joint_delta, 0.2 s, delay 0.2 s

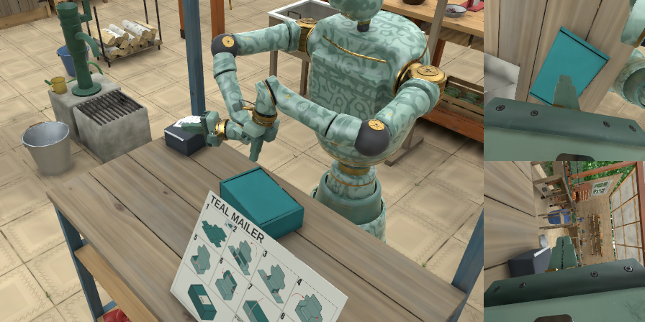R joints 104 17 -132 96 104 -154 115, 572 -276 165, 55 -82 -14, 11 -9 99, 0. L joints 94 17 -79 92 114 -113 32, 522 24 197, 20 -7 -98, -96 -19 -18, 0. Torso joints 309. Base. Camera 1201 858 1001, -48 -63 -61, -79 61 -1

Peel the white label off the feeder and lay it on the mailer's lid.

R485442562569426544438499 L499500500499498501499501 B500500500
